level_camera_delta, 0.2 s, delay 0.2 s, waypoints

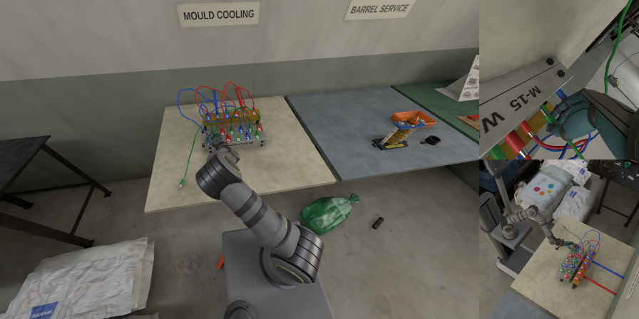R -118 579 630, 12 7 99, -98 14 11, 8, tips 14 29 105, 21 51 106, 4 49 105. Base. Head -9 52. Camera 676, 0 78 62, 100 0 0

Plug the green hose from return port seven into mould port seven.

R500499504502502515506t500496500i500503500m500504500 B500500500 E498498
